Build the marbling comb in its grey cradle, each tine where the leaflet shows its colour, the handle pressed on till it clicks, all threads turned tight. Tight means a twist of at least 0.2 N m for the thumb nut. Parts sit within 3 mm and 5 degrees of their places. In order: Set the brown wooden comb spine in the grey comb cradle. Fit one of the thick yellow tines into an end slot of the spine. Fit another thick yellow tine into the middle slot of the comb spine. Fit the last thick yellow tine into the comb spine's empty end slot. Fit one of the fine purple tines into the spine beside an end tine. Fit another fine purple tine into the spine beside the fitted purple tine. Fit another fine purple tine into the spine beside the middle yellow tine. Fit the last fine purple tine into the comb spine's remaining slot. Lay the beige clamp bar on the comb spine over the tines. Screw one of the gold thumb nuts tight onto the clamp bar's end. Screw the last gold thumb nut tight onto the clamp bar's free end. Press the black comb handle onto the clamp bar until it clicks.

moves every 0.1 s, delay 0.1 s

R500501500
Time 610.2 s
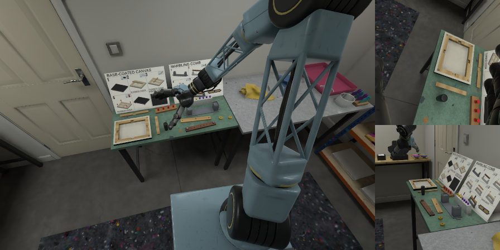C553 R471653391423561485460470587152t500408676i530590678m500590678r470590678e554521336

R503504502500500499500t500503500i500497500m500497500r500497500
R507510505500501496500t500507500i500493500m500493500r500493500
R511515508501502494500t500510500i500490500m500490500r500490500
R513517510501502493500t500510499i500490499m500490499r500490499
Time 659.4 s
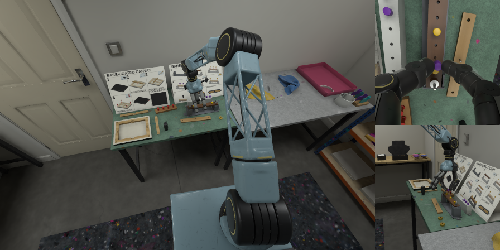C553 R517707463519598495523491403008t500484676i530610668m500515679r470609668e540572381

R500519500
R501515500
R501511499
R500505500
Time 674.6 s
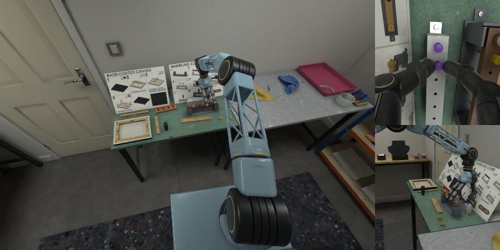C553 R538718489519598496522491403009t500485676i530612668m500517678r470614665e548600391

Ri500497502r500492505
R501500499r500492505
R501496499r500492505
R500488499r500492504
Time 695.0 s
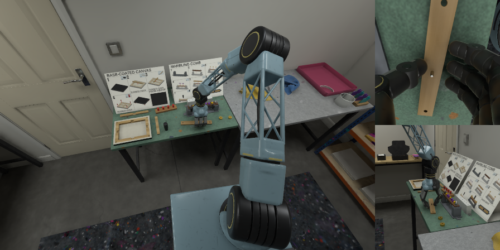C553 R521731435500600500514500401027t500474674i530523677m500524677r470524677e561570379

Rt500504500i500497500m500497500r500497500
Rt500504499
Rt500498502i500502501m500503501r500502501
Rt500496502i500503501
Rt500495502
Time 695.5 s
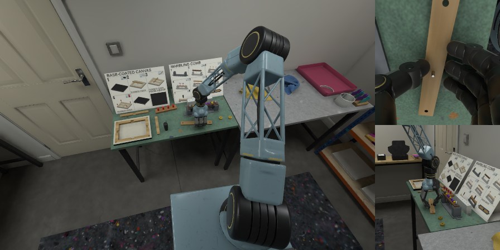C553 R521731435500600500514500401023t500476675i530522678m500522678r470522678e561570379

R500499500
R500495501t500497501
R500490502t500504500i500496500m500496500r500497500
R500487502t500506500i500495500m500495500r500495500
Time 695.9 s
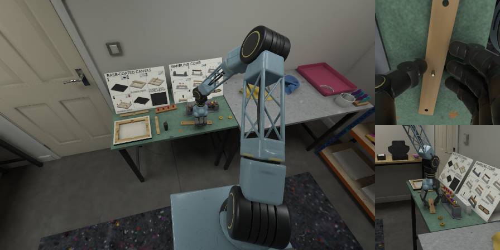C553 R521729435500600500514500401028t500472676i530524678m500524678r470524678e562568378

R500488503t500503499i500499500m500499500r500499500
R500491503t500505498i500498499m500498499r500498499
R500495502t500502500i500499500m500498500r500499500
R500498501t500503500m500498500
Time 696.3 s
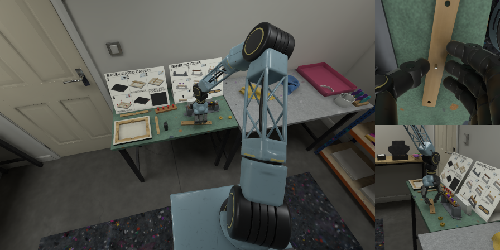C553 R521724436500600500514500401019t500478675i530520678m500520678r470520678e562566377

Rt500504499i500498500m500497500r500498500
Rt500507498i500496499m500496499r500496499
Rt500499500i500499500m500499500r500499500
Rt500498501m500501500
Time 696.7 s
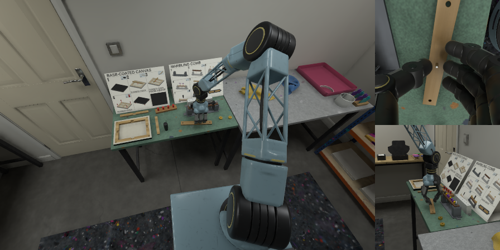C553 R521724436500600500514500401012t500482675i530518678m500517678r470518677e563566377

hold
R495498499500502500500
R487493498500506500500i500501500
R482489497500508499500
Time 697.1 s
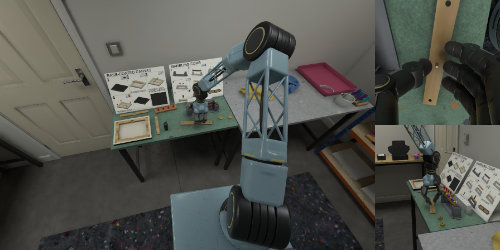C553 R518723436499600500511500401016t500480676i530518678m500519678r470518678e561564376

R482488497500507499500
R486492498500505500500
R494497498
R499500499500501500500
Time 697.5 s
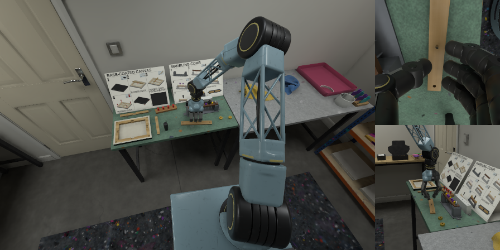C553 R513719435500600500503500400016t500480676i530519678m500519678r470518678e556561375

hold
hold
R500508501
R501516501
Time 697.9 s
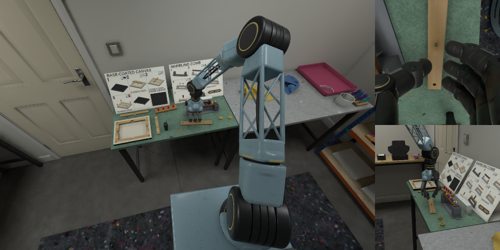C553 R513719435500600500503500400016t500480676i530519678m500519678r470518678e556562376

R500522500500499500500
R500523500
R500520500
R500516500
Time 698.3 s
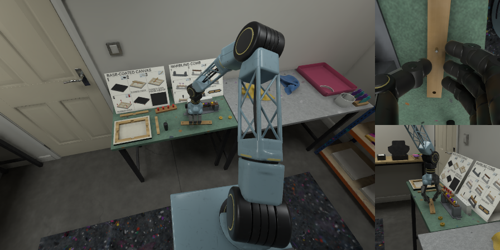C553 R513728435500600500503500400016t500480676i530519678m500519678r470518678e554568379

R500510500
R500506500
hold
hold
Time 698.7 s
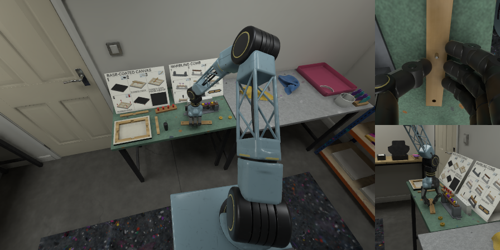C553 R513731435500600500503500400016t500480676i530519678m500519678r470518678e554570380

R500503500t500503500i500497500m500497500r500497500
Rt500504500i500495500m500495500r500496500
Rt500504500
Rt500505500i500495500m500495500r500495500
Rt500505500i500494500m500494500r500495500
Rt500499500i500494500m500494500r500495500
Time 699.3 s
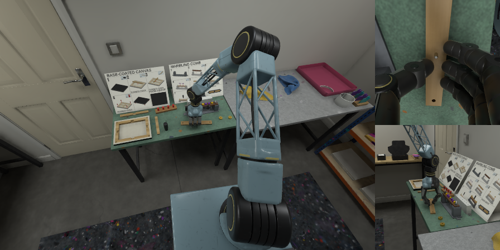C553 R513730435500600500503500400009t500483676i530516679m500516679r470515678e554569380

Ri500497500m500493500r500499500
Rt500504499i500497499m500497499r500498499
Rt500511496i500496498m500496498r500496498
Rt500516494i500493497m500494496r500493497
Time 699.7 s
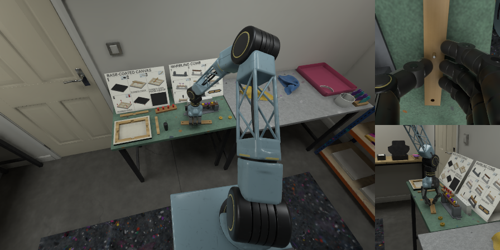C553 R513730435500600501503501400008t500482676i530514678m500514678r470514678e554569380

Rt500518493i500492496m500492496r500492497
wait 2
R501503499
R501501499
R500496499
R500490499
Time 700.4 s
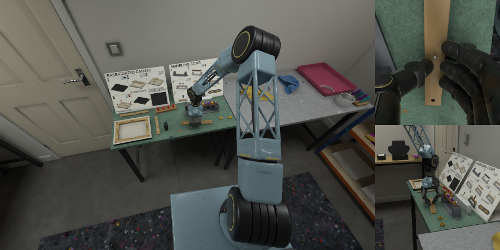C553 R513729435500600500503500400008t500482677i530514678m500514678r470514678e554569380

R500484500
R500482500
R500485500
R500489500
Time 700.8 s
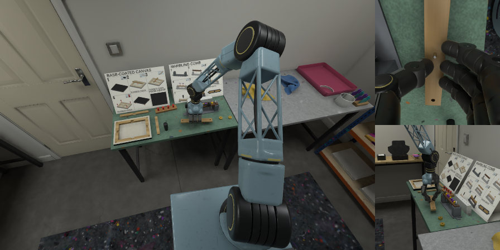C553 R513723435500600500503500400008t500482677i530514678m500514678r470514678e555564377

hold
R500499500
hold
hold
R506493507500498500500
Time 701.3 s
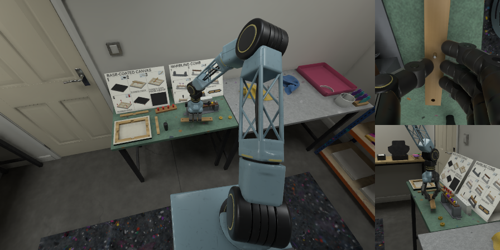C553 R513721435500600500503500400008t500482677i530514678m500514678r470514678e556563376

R512484516500496500500
R518475524500494500500
R521471529500492500500
R522469531500492500500
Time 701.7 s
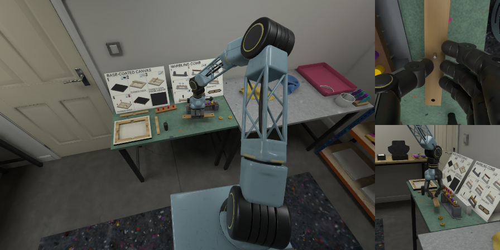C553 R518713442500600500510500401008t500482677i530514678m500514678r470514678e563562375

R522470530500493500500
R517476523500494499500
R512484516500496499500
R505493508500498500500
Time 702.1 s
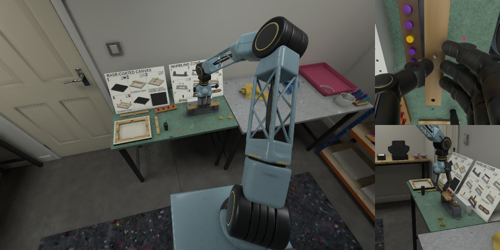C553 R527701454501600500521500402008t500482677i530514678m500514678r470514678e569562373

R503498503
R501501500
hold
hold
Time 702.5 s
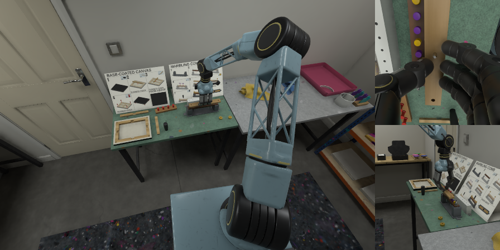C553 R528700455501600500521500402008t500482677i530514678m500514678r470514678e570562373

hold
R499502504
R497504510
R496506515
R496506517
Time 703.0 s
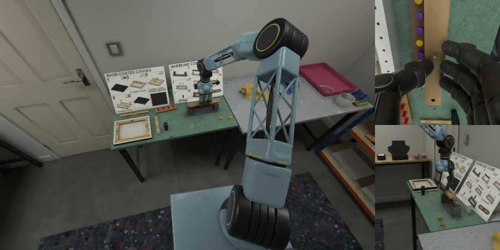C553 R527701459501600500521500402008t500482677i530514678m500514678r470514678e569565375

R497506514
R498507510
R499506506
R500507502
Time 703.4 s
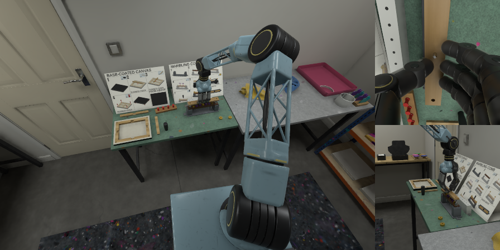C553 R526703463501600500521500402008t500482677i530514678m500514678r470514678e567570378

R500508500
R500509500
R500509500
R500509500
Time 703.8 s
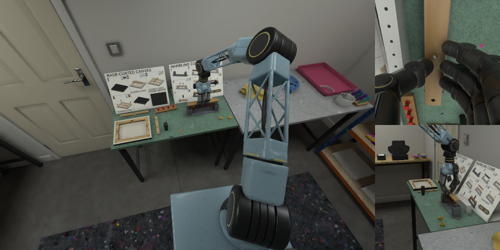C553 R526707463501600500521500402008t500482677i530514678m500514678r470514678e567571379

R500508500
R500506500
R500504500
hold
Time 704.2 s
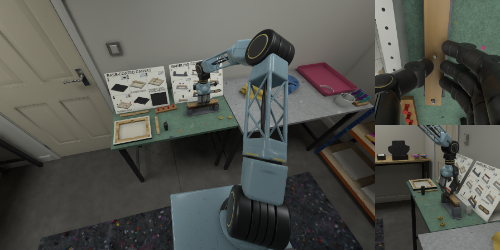C553 R526709464501600500521500402008t500482677i530514678m500514678r470514678e567573380

hold
Rt500517493r500492497
Rt500511495i500496498m500496498r500496498
Rt500501498i500503499m500503499r500503499
Rt500494499i500508500m500508500r500508500
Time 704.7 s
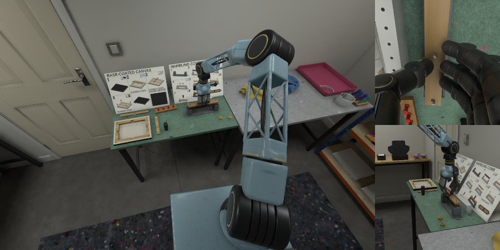C553 R526709464501600500521500402008t500483676i530515678m500515678r470515678e567573380

Rt500492500i500509500m500509500r500509500
Ri500507500m500507500
Ri500503500m500503500r500503500
hold
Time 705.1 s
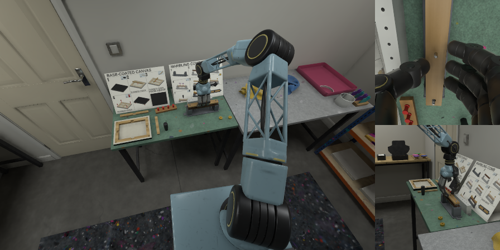C553 R526709464501600500521500402024t500475676i530523678m500523678r470523678e567573380

hold
R499497499
R499493499
R500490500
R501490500
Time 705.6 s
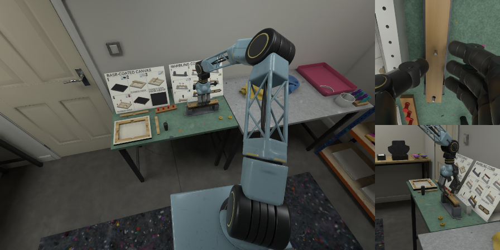C553 R526707463501600500521500402024t500475676i530523678m500523678r470523678e567571379

R501491500
R500492500
hold
hold
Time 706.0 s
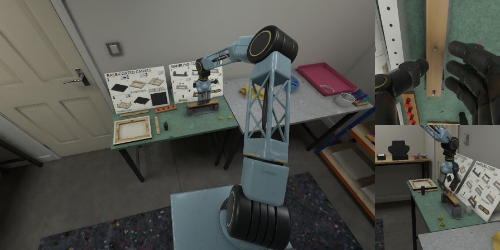C553 R526703463501600500521500402024t500475676i530523678m500523678r470523678e567569378

hold
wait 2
Rt500491503i500514504m500509503r500514504
Rt500469507i500547505m500531506r500547505
Rt500447504i500577493m500551503r500577493
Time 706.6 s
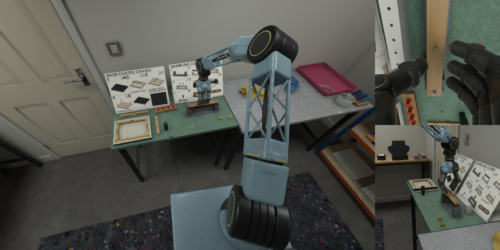C553 R526703463501600500521500402058t500459681i530550684m500541683r470551684e567569378

Rt500442498i500583477m500552498r500582477
Rt500459494i500558475m500540494r500558475
Rt500478494i500530482m500522495r500530482
Rt500488495i500512491r500512491
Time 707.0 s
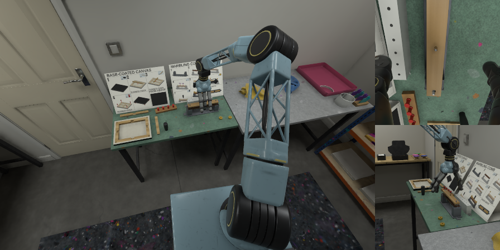C553 R526703463501600500521500402151t500413678i530621661m500587679r470621660e567569378

hold
R501500499t500498498m500499499
R505500498500501500500t500504499m500495499
R509501496500503500500t500508500m500492500
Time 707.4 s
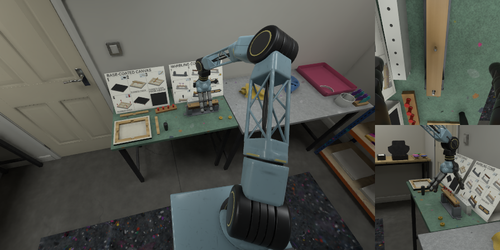C553 R526703463501600500521500402152t500410676i530625657m500587678r470624657e568569378

R511501495500504500500t500510500m500491500
R511501495500505500500t500511500m500490500
R512501494500505500500t500509500m500490500
R515501493500506500500t500507500m500489500
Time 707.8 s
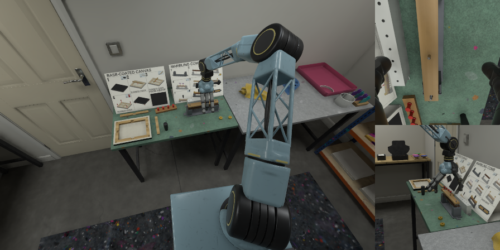C553 R531703461501600500514500401129t500422676i530625657m500575678r470624657e570567376

R517500492500507500500t500506500m500489500
R519501491500507500500t500506500m500489500
R520501491500507500500t500507499m500489500
R520501491500507500500t500508499m500489500
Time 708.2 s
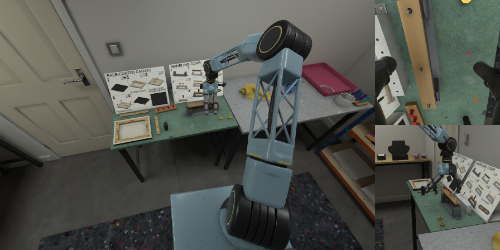C553 R539703457501600501503501400109t500429677i530625657m500562678r470624657e574563373

R519500491500508500500t500508499m500488500
R519501490500508500500t500508500m500488500
R520502490500508500500t500509500m500488500
R520502491500508500500t500509500m500489500
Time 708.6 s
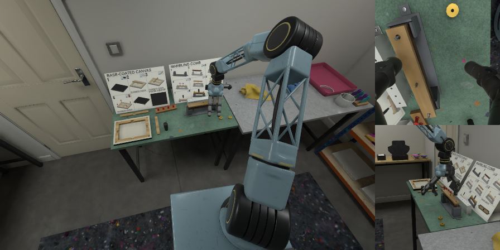C553 R548703453501600501490501400084t500439676i530625657m500546678r470624657e577560370

R519504492499508500500t500510500m500489500
R516507493499508500500t500509500m500488500
R514510493500508500500t500509500m500488500
R514510493500507500500t500510500m500488500
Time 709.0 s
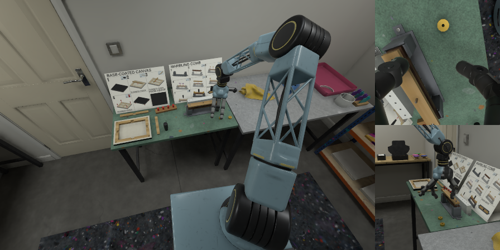C553 R555706449501600501478501402060t500449676i530625657m500532678r470624657e580559369

R513511494500507500500t500511500m500488500
R511514496500508500500t500512500m500488500
R509517496500508500500t500512500m500494500
R508517496500507500500t500512500m500494500
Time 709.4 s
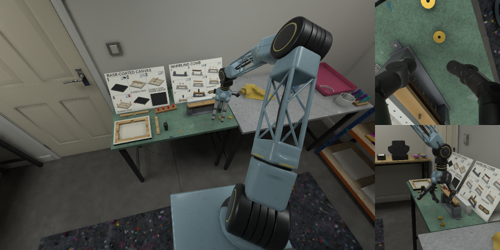C553 R559711448501600500469500405038t500460676i530625657m500521678r470624657e581561369

R507516497500506500500t500512500
R506514497500506500500t500513500
R504513497500505500500t500513500
R503511498500503500500t500502499i500499500m500496498
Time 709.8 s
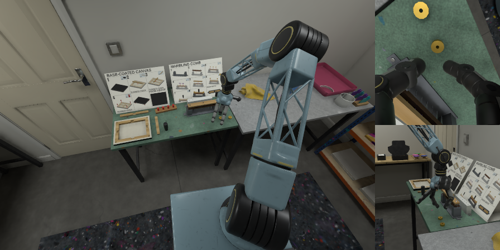C553 R562717447500600500461500408021t500474676i530625657m500518678r470624657e581563371

R502509499500503500500t500505498i500497503m500489496r500498502
R503508499501503500500t500503500i500500499m500501500r500500499
R502505499t500502500i500501500m500499500
Rt500507498i500497502m500494498r500498501
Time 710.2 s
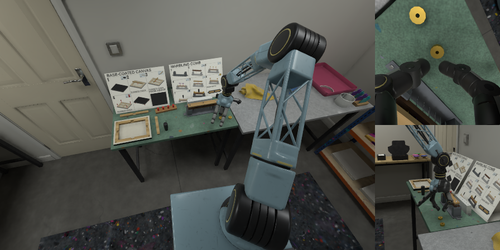C553 R563720446500600501457501410013t500478675i530623659m500514677r470621660e581565372

Rt500500501i500502498m500503501r500503497
R500501500t500500501m500502501
R500502500t500500501m500507502r500509492
R500507500499500500500
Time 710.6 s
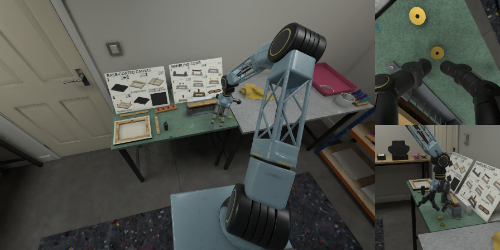C553 R563720446500600501457501410013t500479676i530624657m500516678r470622660e581565372

R500512500r500505496
R500517499
R500518499500501500500
R499516500
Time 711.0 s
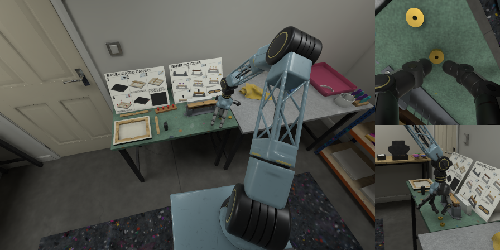C553 R563727446500600500456500410014t500480676i530624657m500517678r470625657e581569374

R499513500500500500500
R500510500
R501506500
R500503500
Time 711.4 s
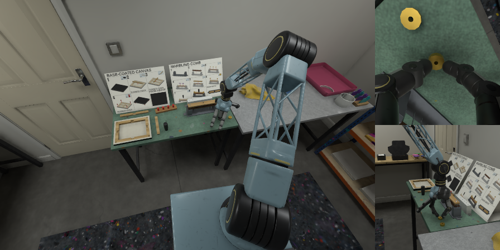C553 R563730446500600500457500410014t500480676i530624657m500517678r470625657e581572376

hold
Rt500501500m500499500
Rt500505500m500496500
hold
Rm500499500
Rt500506500m500501500
hold
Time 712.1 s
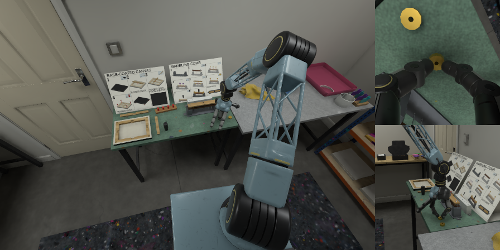C553 R563730446500600500457500410010t500483676i530624657m500516678r470625657e581572376

Rt500506500
Rt500506500
Rt500503498m500495498r500499501
Rt500506497i500494505m500489497r500496504
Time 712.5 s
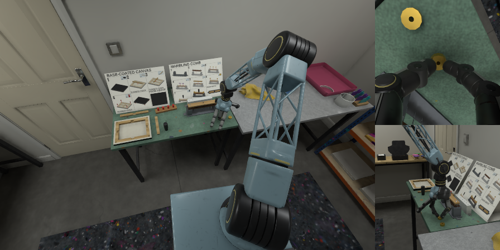C553 R563730446500600500457500410006t500488676i530624657m500517678r470625657e581572376

Rt500506497i500493506m500488496r500493506
Ri500493506r500491507
Ri500492506r500490508
Ri500492506r500493505
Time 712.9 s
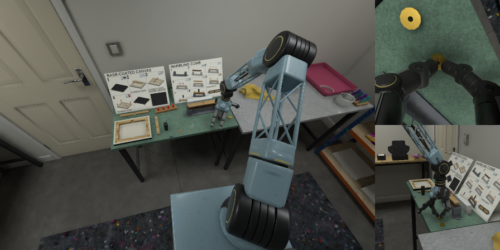C553 R563730446500600500457500410003t500489675i530617664m500516678r470612667e581572376

Ri500492506r500497502
Ri500492505r500498501
R501500500i500492505r500497502
R501497500r500496502
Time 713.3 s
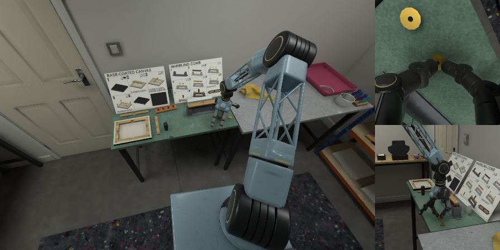C553 R563729446500600500457500410003t500488676i530606671m500515678r470608670e581571376

R500491500i500493504r500496503
R499486500
R500485500r500497501
R500489500i500497501r500502498
